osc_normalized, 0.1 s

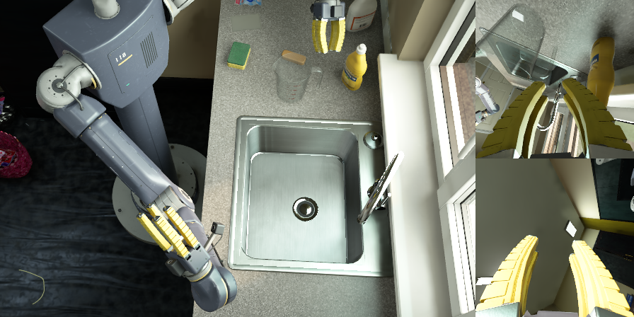R 535 -356 1420, -74 9 67, -67 -8 -73, 59. L 472 472 1078, 47 -54 -70, 47 82 -33, 29. Camera 915 -531 2457, -28 34 -90, 78 63 -1

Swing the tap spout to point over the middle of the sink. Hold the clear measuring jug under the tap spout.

[0.106, 0.116, -0.014, -0.152, 0.103, -0.101, -0.06, -0.006, -0.002, -0.046, -0.029, -0.055, -0.052, 0.49]
